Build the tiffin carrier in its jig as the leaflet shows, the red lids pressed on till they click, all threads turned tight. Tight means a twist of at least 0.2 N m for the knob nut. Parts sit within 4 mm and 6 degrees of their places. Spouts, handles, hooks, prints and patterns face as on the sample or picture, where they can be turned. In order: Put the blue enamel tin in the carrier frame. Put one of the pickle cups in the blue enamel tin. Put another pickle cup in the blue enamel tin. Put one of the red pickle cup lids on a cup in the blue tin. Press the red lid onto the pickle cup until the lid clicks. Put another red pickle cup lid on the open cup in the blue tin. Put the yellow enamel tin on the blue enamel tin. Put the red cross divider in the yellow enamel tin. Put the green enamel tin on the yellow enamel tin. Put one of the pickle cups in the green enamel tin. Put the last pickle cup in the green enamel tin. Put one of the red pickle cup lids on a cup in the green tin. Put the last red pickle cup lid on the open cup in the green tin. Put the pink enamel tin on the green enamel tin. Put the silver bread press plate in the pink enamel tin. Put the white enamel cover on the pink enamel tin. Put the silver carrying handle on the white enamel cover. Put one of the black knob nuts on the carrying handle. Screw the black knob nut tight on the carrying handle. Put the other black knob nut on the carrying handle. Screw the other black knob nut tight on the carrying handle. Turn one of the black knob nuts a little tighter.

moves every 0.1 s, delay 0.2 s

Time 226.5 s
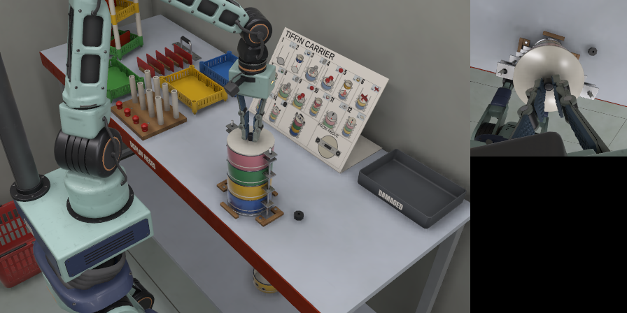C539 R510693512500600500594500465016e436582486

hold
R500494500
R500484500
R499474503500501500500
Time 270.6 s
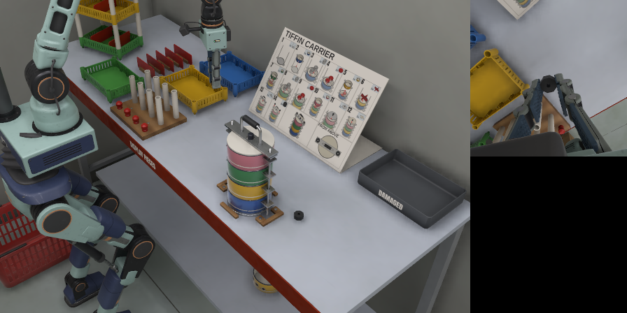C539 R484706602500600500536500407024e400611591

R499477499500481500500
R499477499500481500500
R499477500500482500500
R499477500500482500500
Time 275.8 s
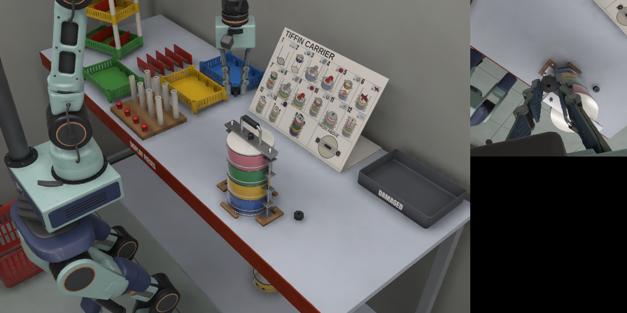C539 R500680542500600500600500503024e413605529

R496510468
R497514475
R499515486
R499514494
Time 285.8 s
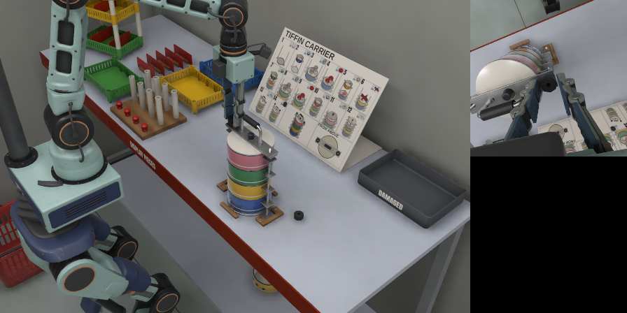C539 R499691528499600500437500578031e412604529

R500500500500448500500
R499500500500448500500
R499500500500448500500
R500500500500448500500
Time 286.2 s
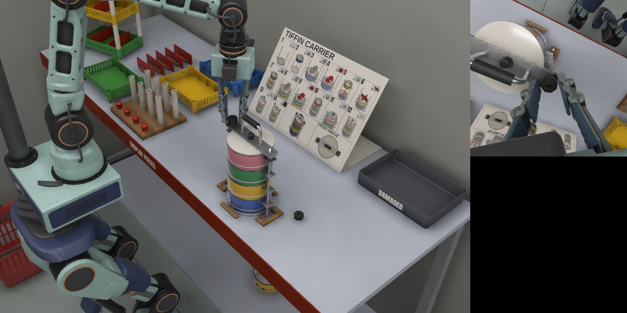C539 R499691528499600500401499511031e412604528

R500500499500447500500
R500500500500447500500
R499500500500447500500
R500500500500447500500
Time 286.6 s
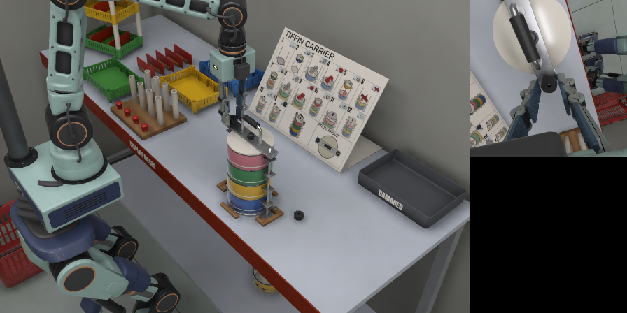C539 R498691527499600499428499430031e412604528

R500500500501448500500
R500500500501449500500
R500500500500448500500
R500500500500448499500
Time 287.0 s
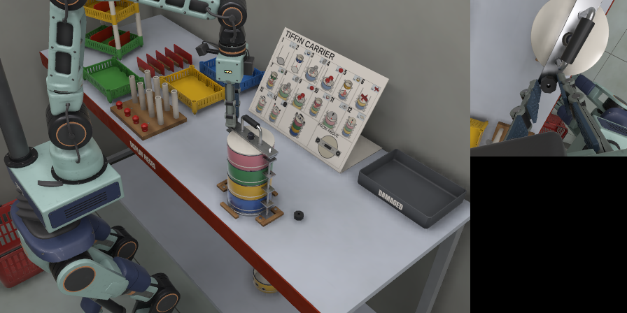C539 R498691528499600500499500400031e412604527

R500500500500447500500
R500500500500448500500
R501500500500448500500
R500500500500448500500
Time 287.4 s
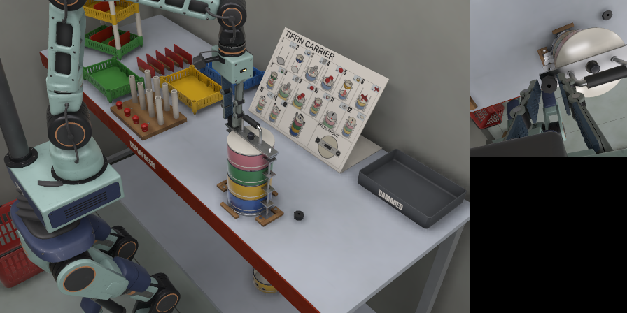C539 R498691528499600500563500422031e412604527

R500500500500447500500
R500500500500448499500
R500500500500448499500
R499500500500448500500
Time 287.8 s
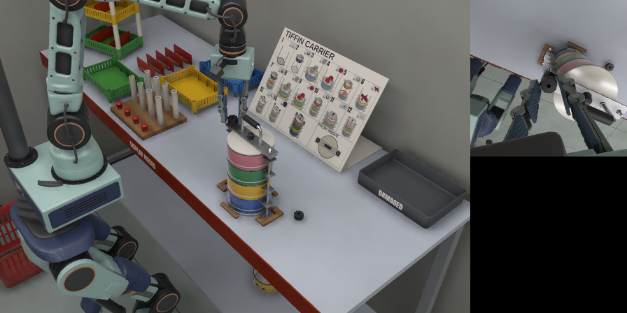C539 R498691527499600500600501499031e412604526

R500500500500448500500
R500500500500452500500
R500500500500469500500
hold
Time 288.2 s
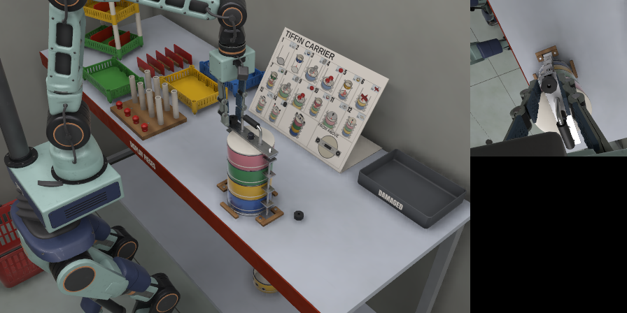C539 R498691528499600500578501562031e412604526

hold
R500500500500500500500
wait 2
R500500500500500500469
hold
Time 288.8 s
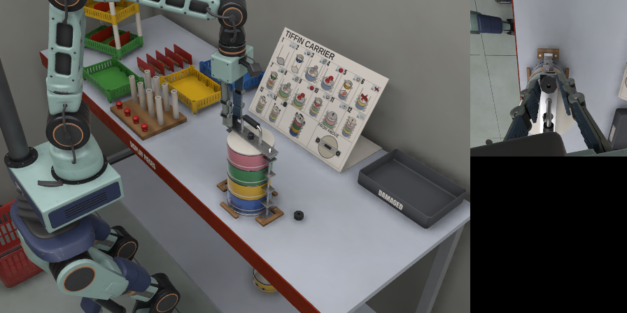C539 R498691528499600500558501582031e412604526

hold
hold
hold
hold
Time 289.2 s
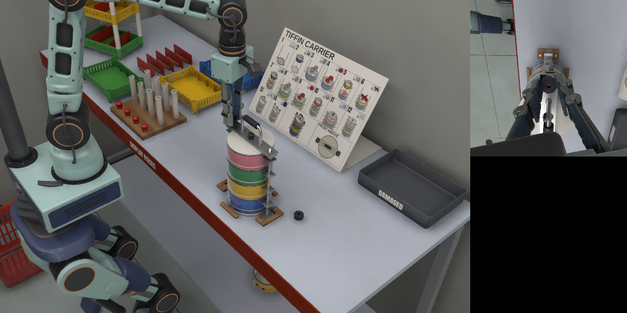C539 R498691528499600500558501582024e412604526

R500500500500504500500
R500500500500522500500
R500500500500541500500
R500500500500550500500
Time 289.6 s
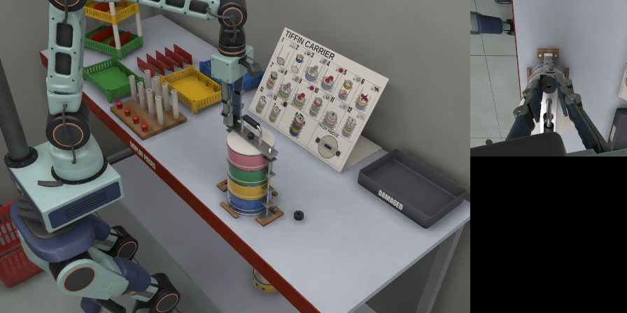C539 R498691528499600500560501580024e412604526

R500500500500553500500
R500500500500553500500
R500499500500553500500
R500499500500552500500
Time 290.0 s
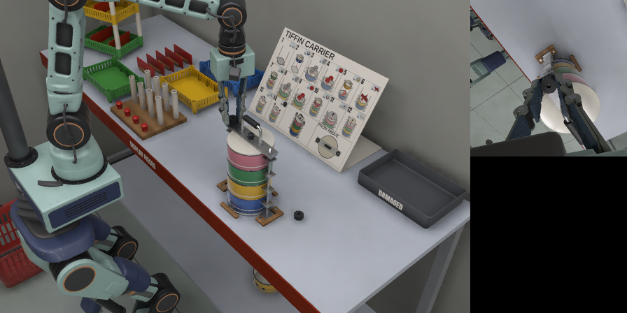C539 R498691528499600500597501524024e412604526

R500499500500552501500
R500499500500553501500
R500499500500553500500
R500499500500552501500
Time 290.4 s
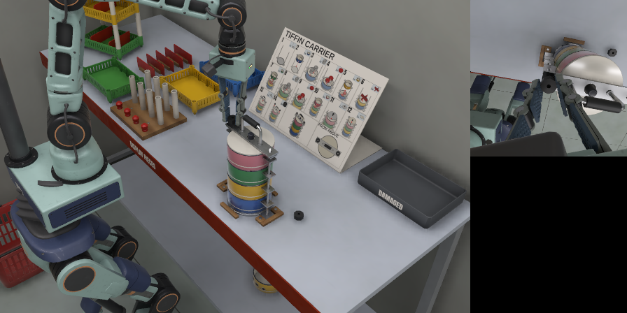C539 R498691528499600500586500449024e412604527

R500499500500552501500
R499499500500553500500
R499499500500552500500
R499499500500552500500
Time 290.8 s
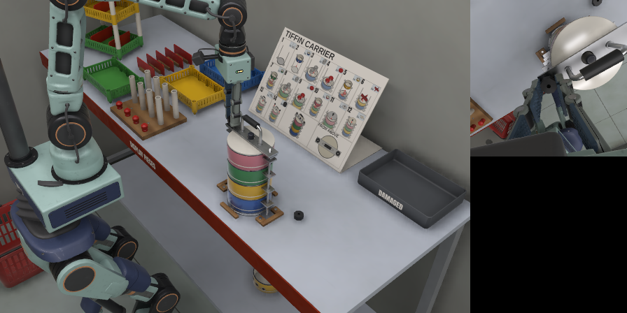C539 R498691528499600499524499403024e412604527

R500499500500553500500
R500499500501553500500
R500499500500553500500
R500499500500553500500
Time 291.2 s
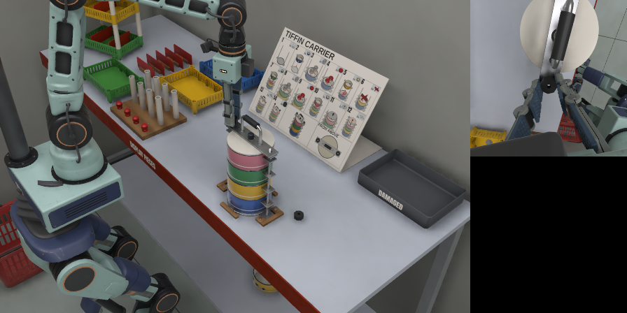C539 R498691527499600499449499414024e412604528

R500499500500552500500
R500499500500552500500
R500499500500552500500
R500499500500553500500
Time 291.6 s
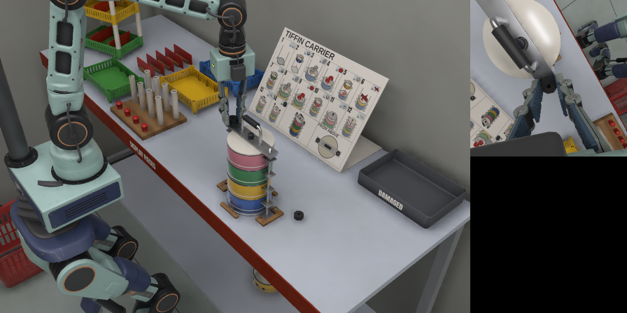C539 R498691527499600499403499476024e412604528

R500499500500553500500
R500499500500552500500
R500499500500552500500
R500499500500552500500
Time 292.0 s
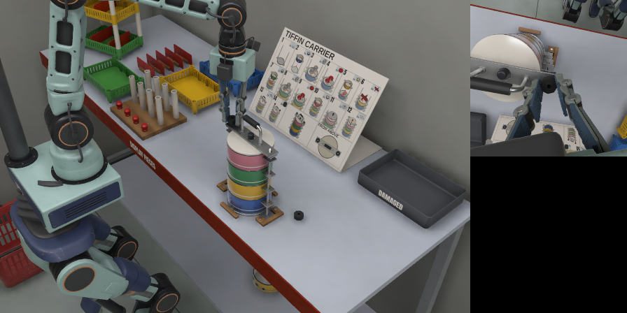C539 R498691527499600499414500551024e412604528

R500499500500549500500
R500499500500530500500
R500499500500511500500
hold
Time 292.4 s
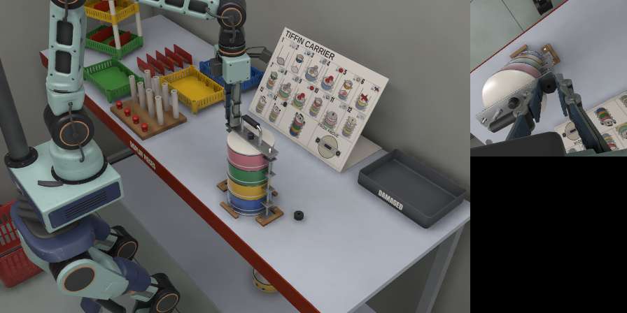C539 R498691527499600499473501596024e412604529

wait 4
R500498500
hold
hold
R500498500500500500510
R500498500500500500507
hold
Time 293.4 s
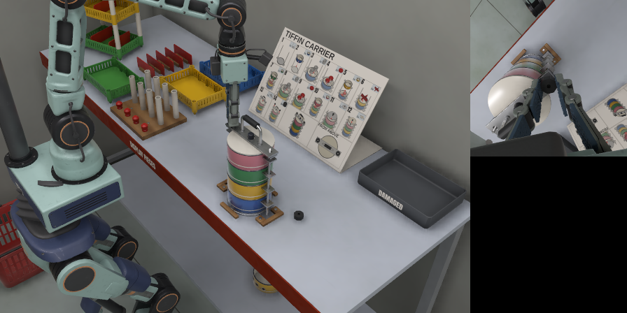C539 R498691527499600499483501598024e412604529

hold
R500501500500488500500
R500500500500467500500
R500500500500453500500
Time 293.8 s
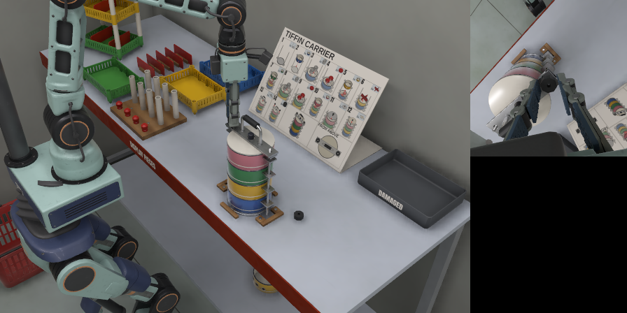C539 R498690527500600499483501598031e412604529

R500500500500449500500
R500500500500448500500
R500500500500448500500
R500500500500448500500
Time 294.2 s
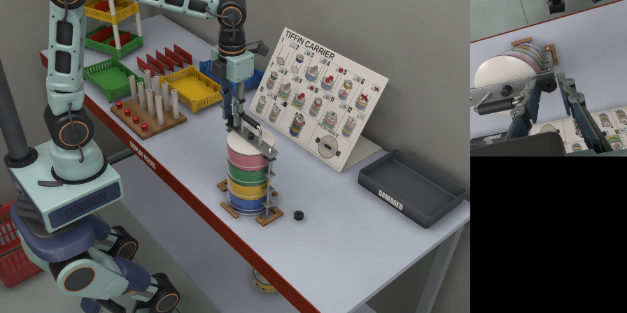C539 R498691528500600499429500571031e412604529

R500500500500448500500
R500500500500447500500
R500500499500447500500
R500500500500447500500
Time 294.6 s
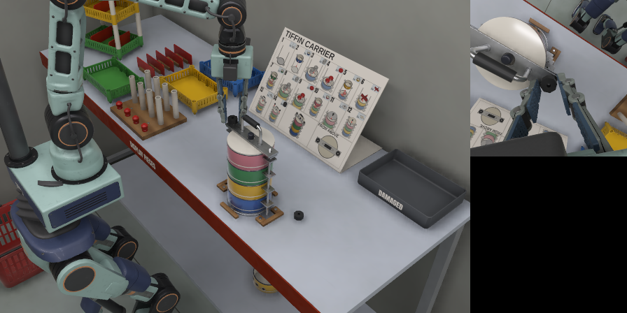C539 R498691528499600499400499501031e412604528

R500500500500448500500
R500500500500447500500
R500500500500448500500
R500500500500448500500
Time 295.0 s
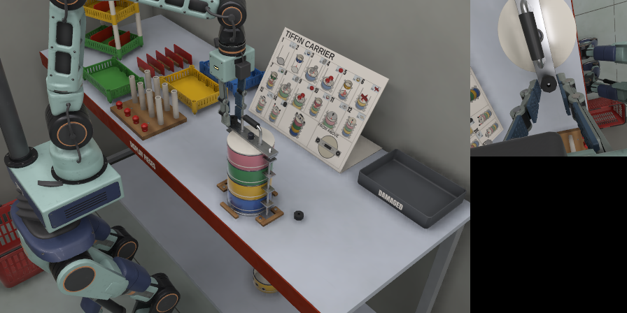C539 R498691527499600499429499429031e412604528

R500500500500448500500
R500500500500447500500
R500500500500448500500
R500500500500448500500
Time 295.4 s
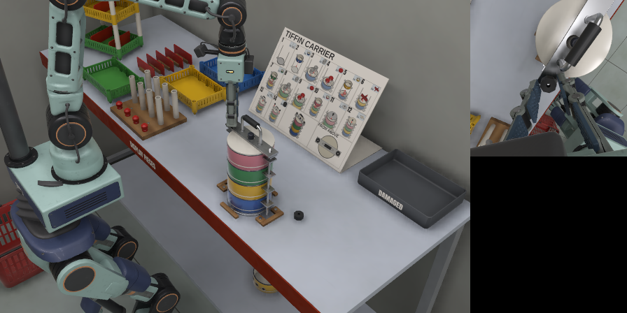C539 R498691527499600499500499400031e412604527

R500500500500447500500
R500500500500448500500
R500500500500448500500
R500500500500448500500
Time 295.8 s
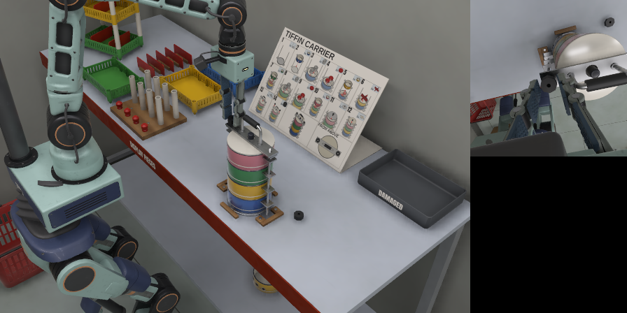C539 R498691527499600499571500429031e412604527

R500500500500447500500
R500500500500448500500
R500500500500448500500
R500500500500448500500
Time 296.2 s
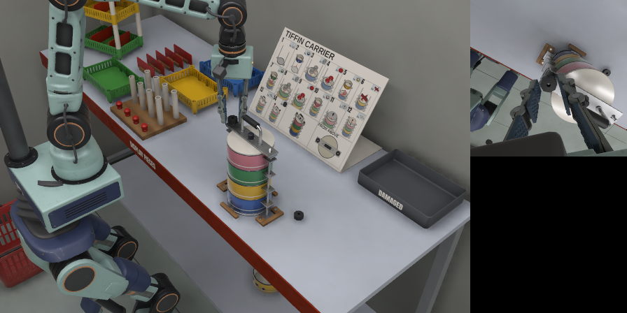C539 R498691527499600500600501500031e412604526

R500500500500448500500
R500500500500459500500
R500500500500480500500
R500500500500495500500
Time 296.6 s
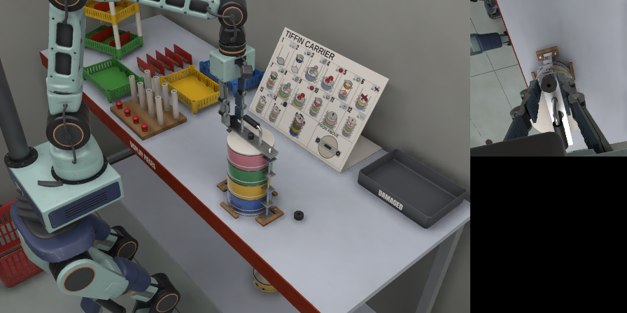C539 R498691528499600499571501570031e412604526

hold
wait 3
R500501500
hold
hold
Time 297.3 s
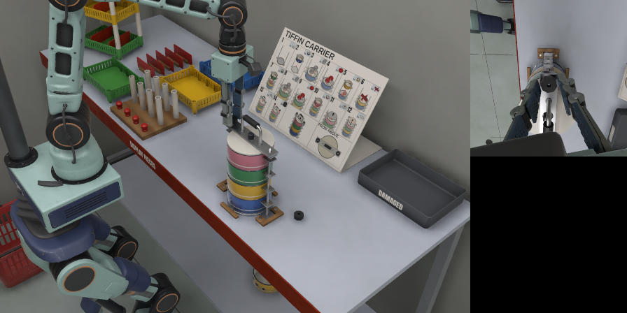C539 R498691527499600499557501582031e412604526

hold
R500500500500500500469
hold
hold
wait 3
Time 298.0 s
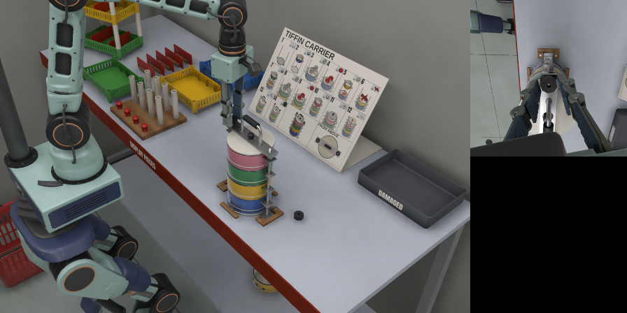C539 R498691527499600499557501582030e412604526

hold
hold
R500500500500512500500
R500500500500532500500
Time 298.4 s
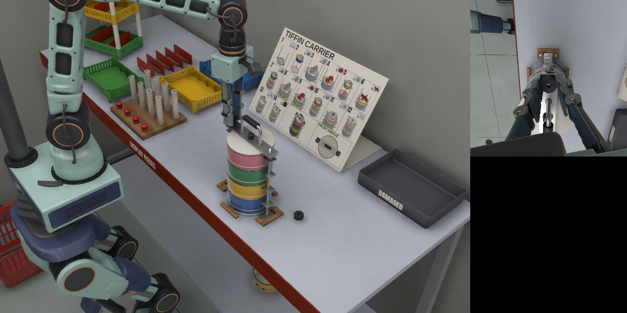C539 R498691528499600499557501582024e412604526

R500500500500547500500
R500500500500551500500
R500500500500552500500
R500500500500553500500
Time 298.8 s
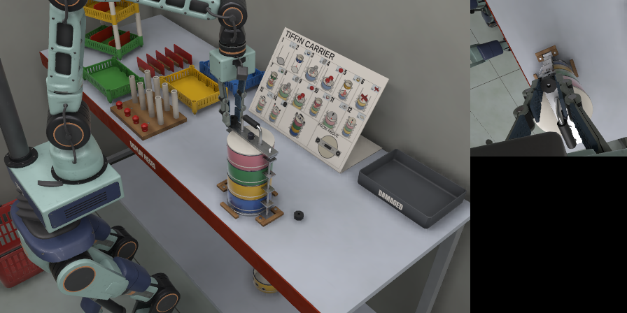C539 R498691528499600500590501544024e412604526

R500500500500553500500
R500500500500553500500
R500500500500553500500
R500500500500553500500
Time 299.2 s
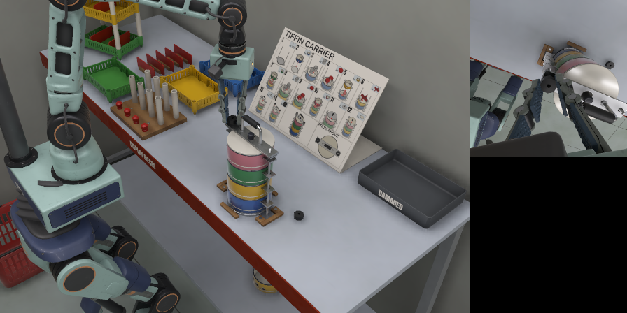C539 R498691528499600500591500458024e412604527

R500500500500552500500
R500500500500553501500
R500500500500553501500
R500499500500552501500
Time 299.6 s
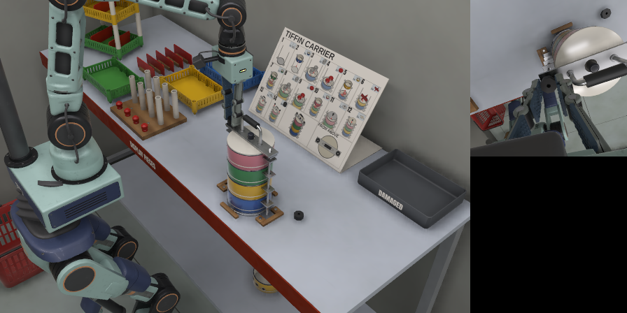C539 R498691527500600500544500410024e412604527

R500499500500553501500
R500499500500552500500
R500499500500553500500
R500499500500553500500
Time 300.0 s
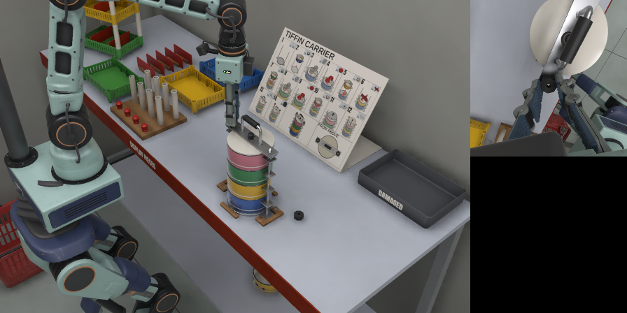C539 R498691527500600500459499409024e412604527

R500499500500552501500
R500499500500552501500
R500499500500553500500
R500499500500553500500
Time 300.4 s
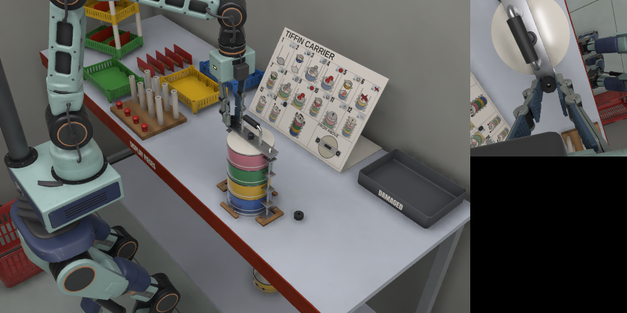C539 R498691527499600500410499456024e412604528

R500499500500552501500
R500499500500552501500
R500499500500552501500
R500499500500552501500
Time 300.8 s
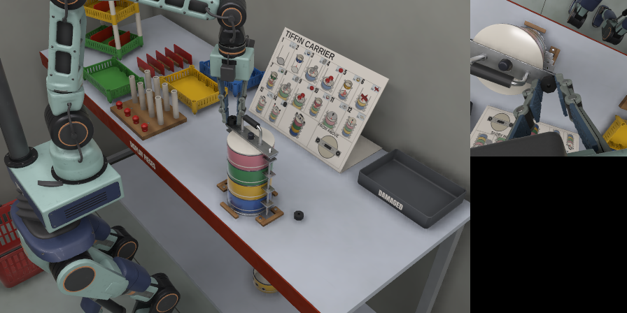C539 R498691527500600499406500533024e412604528

R500499500500553501500
R500499500500552501500
R500499500500540501500
R500499500500520500500
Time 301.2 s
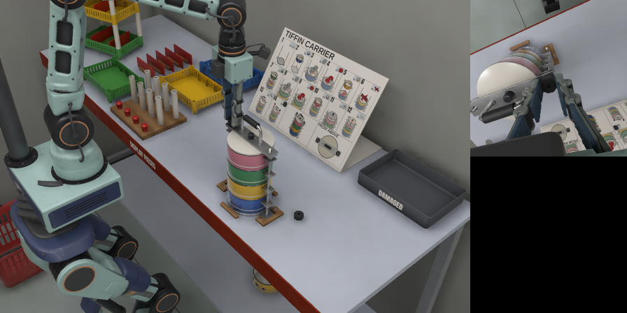C539 R498691528500600499457500590024e412604529

hold
hold
hold
hold
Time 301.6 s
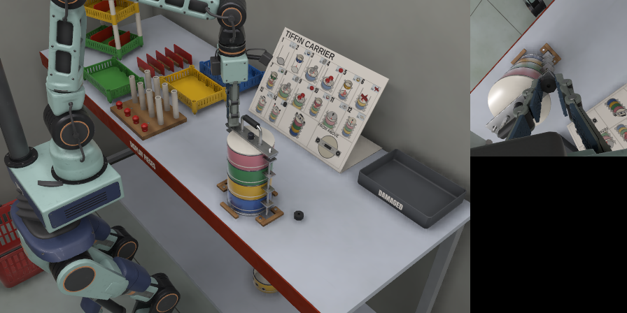C539 R498691528500600499482501598024e412604529

hold
R500498500
hold
hold
R500498500501500500510
R500498500501500500507
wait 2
R500501500500488500500
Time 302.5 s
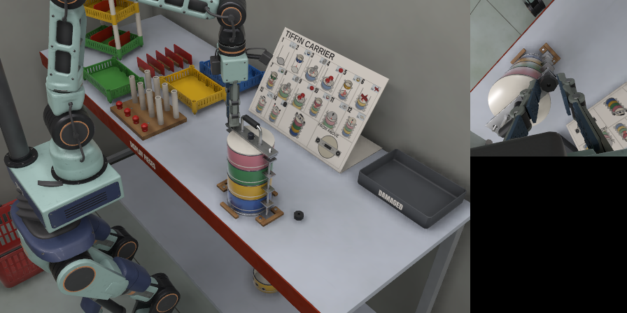C539 R498690528500600500482500598031e412604529

R500501500500467500500
R500500500500453500500
R500500500500449500500
R500500500500448500500
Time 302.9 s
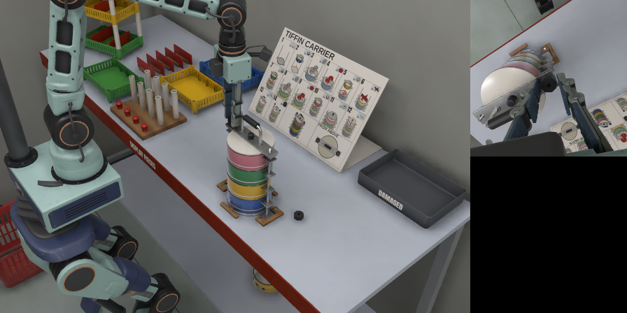C539 R498691528499600500452500588031e412604529

R500500500500447500500
R500500500500448499500
R500500500500447499500
R499500500500448500500
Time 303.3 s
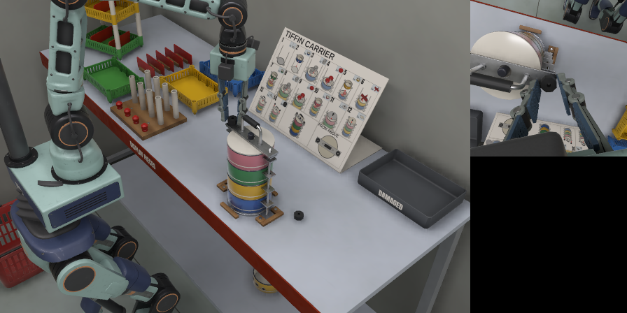C539 R498691528499600500404499529031e412604528

R500500500500447500500
R500500499500447500500
R500500500500447500500
R500500500500448500500
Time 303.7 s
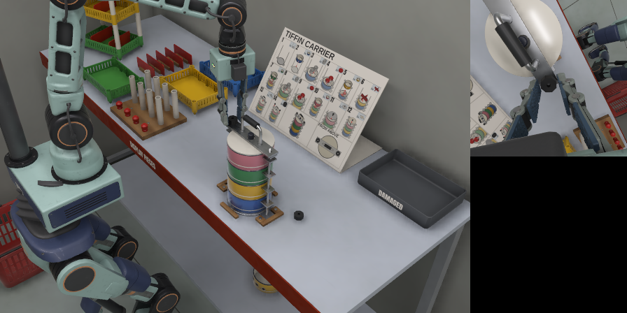C539 R498691528499600500412499452031e412604528

R500500500500448500500
R500500500500448500500
R500500500500447500500
R500500500500448500500
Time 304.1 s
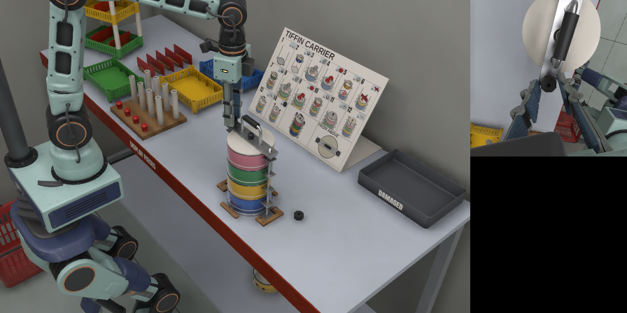C539 R498691527499600500471499404031e412604527

R500500500500448500500
R500500500500447500500
R500500500500447500500
R500499500501448500500
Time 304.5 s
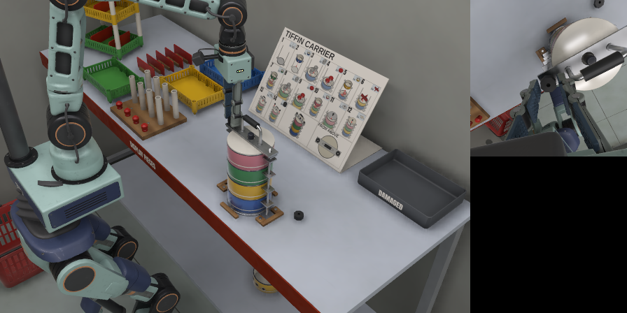C539 R498691527499600499548500412031e412604527

R500500500501447500500
R500500500500448499500
R500500500500448499500
R500500500500448500500
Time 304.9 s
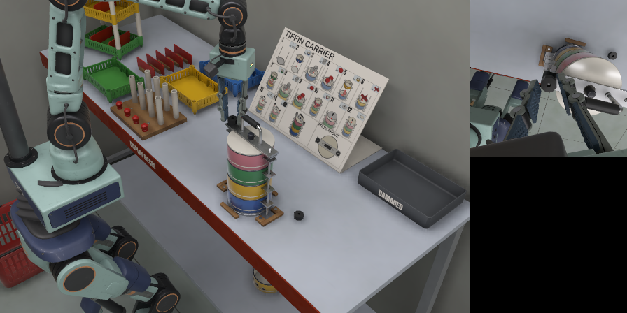C539 R498691527499600500596501472031e412604527

R500500500500447500500
R500500500500447500500
R500500500500448500500
R500500500500460500500
